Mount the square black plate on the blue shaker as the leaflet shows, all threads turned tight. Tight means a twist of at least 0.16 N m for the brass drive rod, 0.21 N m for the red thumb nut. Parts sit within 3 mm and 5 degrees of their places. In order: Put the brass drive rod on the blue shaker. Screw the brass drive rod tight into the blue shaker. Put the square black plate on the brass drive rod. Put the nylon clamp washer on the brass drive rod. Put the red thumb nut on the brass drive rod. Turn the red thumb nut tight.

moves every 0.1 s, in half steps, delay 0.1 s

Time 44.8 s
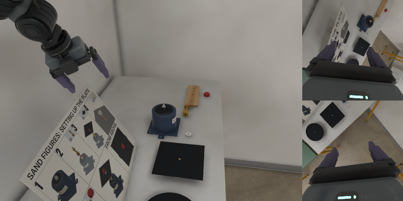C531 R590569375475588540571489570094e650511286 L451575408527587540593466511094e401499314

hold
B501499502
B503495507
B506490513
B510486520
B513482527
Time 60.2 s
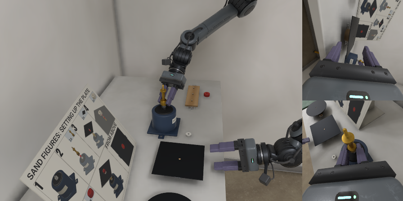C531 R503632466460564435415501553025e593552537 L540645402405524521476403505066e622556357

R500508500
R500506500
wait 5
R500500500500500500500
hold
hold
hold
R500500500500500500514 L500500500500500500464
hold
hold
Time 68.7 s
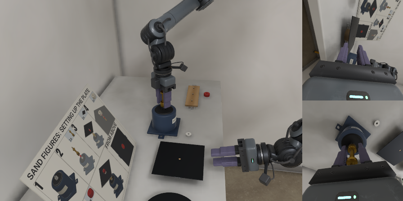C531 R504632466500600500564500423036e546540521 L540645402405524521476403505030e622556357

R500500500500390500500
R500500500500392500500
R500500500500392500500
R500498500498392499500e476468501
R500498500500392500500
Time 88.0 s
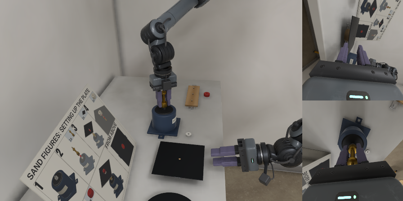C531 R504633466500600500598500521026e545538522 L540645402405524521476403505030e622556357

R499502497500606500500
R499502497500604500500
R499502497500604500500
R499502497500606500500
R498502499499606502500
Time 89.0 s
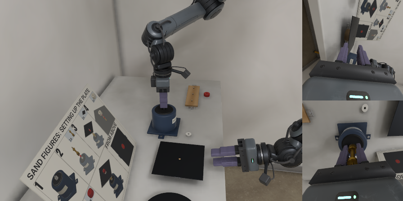C531 R504633466500600500490500400026e554549517 L540645402405524521476403505030e622556357

hold
hold
hold
hold
R500500500500454500500
R500500500500408500500e477476514
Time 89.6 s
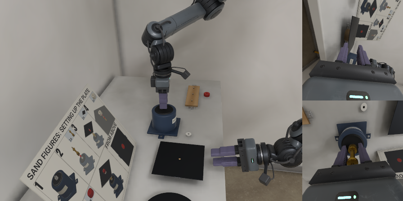C531 R504633466500600500489500401036e554549517 L540645402405524521476403505030e622556357

R500500500500394500500
R500500500500394500500
R500500500500394500500
R500498500500392500500
R500498500500392500500
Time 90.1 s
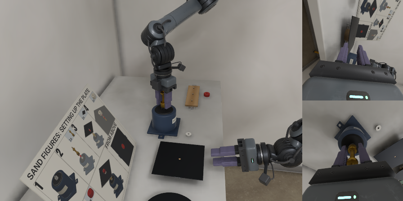C531 R504633466500600500575500434036e548542521 L540645402405524521476403505030e622556357

R500500500500392500500
R500500500498394499500e476470504
R500500500500394500500
R500500500500392500500
R501500498500392500500
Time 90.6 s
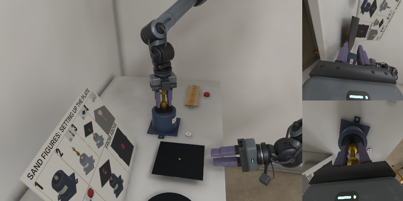C531 R503633466500600500595500531036e542535522 L540645402405524521476403505030e622556357

R500498500500394500500
R500500500500394500500
R500500500500392500500e474466496
R500500500500392500500
R497500501500394500500
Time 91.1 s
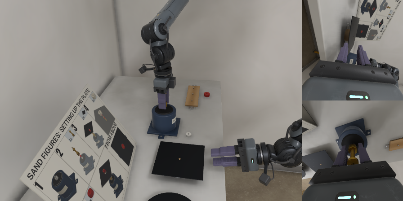C531 R504633466500600500521500598036e536527521 L540645402405524521476403505030e622556357

R500500500498394499500
R500498500500392500500
R500498500500392500500
R500500500500392500500
R500500500500394500500
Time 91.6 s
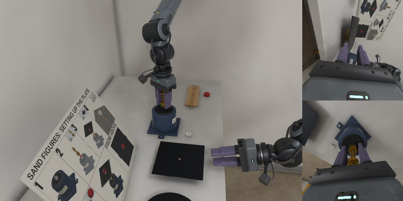C531 R504633466500600500427500568036e530518519 L540645402405524521476403505030e622556357

R500500500500394500500
R500500500500392500500e487478487
R500500500500392500500e497494498
R500500500500402500500
R500500500500440500500
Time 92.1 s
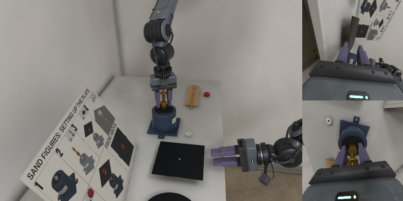C531 R504633466500600500404500472036e526512515 L540645402405524521476403505030e622556357

R498498499500480500500
R502500501
R500500500500500500465
R500500500
hold
hold
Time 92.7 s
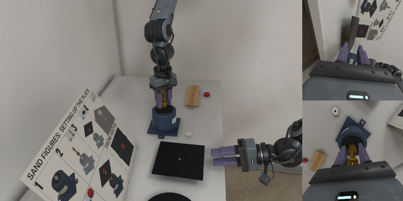C531 R504633466500600500415500447036e524511514 L540645402405524521476403505030e622556357

hold
hold
hold
hold
R500500500500546500500
R500500500500590500500
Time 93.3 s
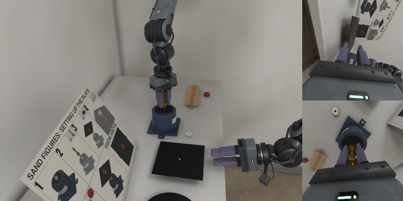C531 R504633466500600500415500447025e525511514 L540645402405524521476403505030e622556357

R500500500498604499500
R500500500498606499500
R500500500500606500500
R500500500500604500500
R500500500500604500500
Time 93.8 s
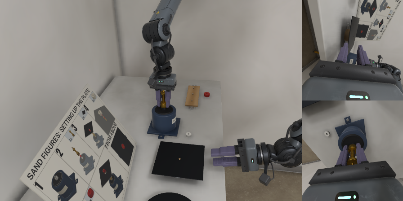C531 R504633466500600500408500539025e530519519 L540645402405524521476403505030e622556357

R500500500500606500500
R500500500500606500500
R500500500500604500500
R501500498500604500500
R501500498500606500500
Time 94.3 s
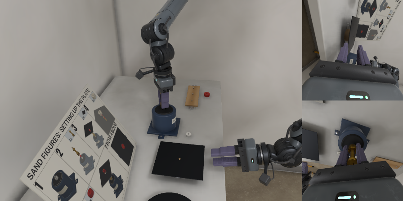C531 R504633466500600500484500599025e537528522 L540645402405524521476403505030e622556357

R501500498500606500500
R501500498500604500500
R501500498500604500500
R501500498500606500500
R499500497500606500500
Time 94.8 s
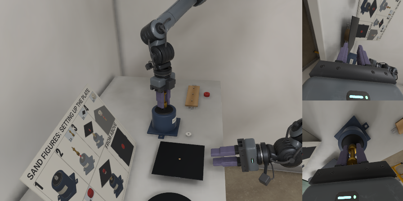C531 R504633466500600500575500566025e543536522 L540645402405524521476403505030e622556357

R499500497500604500500
R499500497500604500500
R499500497500606500500
R499502497500606500500
R499502497500604500500
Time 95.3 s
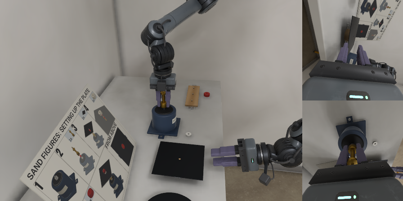C531 R504633466500600500596500471025e549544520 L540645402405524521476403505030e622556357

R499500497500600500500
R500500500500590500500
R500502500500580500500e513512494
R500502500500570500500
R500502500500558500500
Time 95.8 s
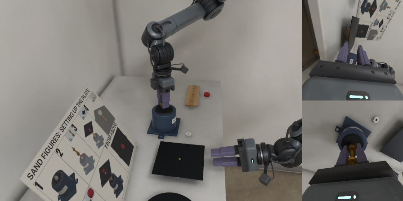C531 R503633466500600500538500408026e554549517 L540645402405524521476403505030e622556357

R503500499500544500500
R503500499500528500500
R501500498500518500500e496496502
hold
R498500499500504500500
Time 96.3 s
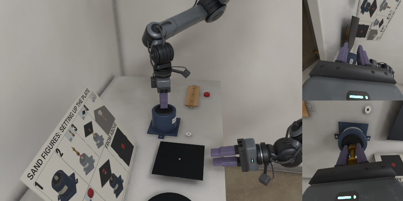C531 R504633466500600500502500400025e555550516 L540645402405524521476403505030e622556357

hold
hold
R500500500500518500500
R500500500500532500500e500500500
R501500498500530500500e494492506
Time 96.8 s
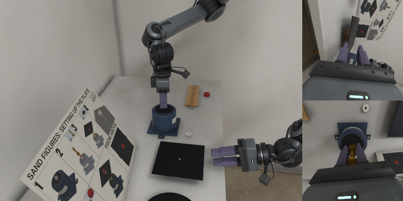C531 R504633466500600500492500400026e555550516 L540645402405524521476403505030e622556357

R501500498500524500500
R501500498500514500500
hold
hold
R498500499500500500513
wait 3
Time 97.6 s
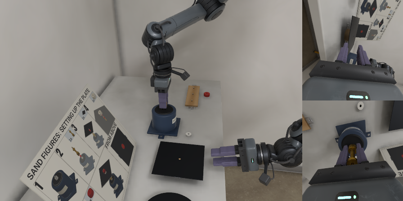C531 R504633466500600500479500402026e555550517 L540645402405524521476403505030e622556357

hold
hold
R502498501500498500500
R502490501500486500500e488486511 L494506501
R500476500500470500500e474470519 L487514502
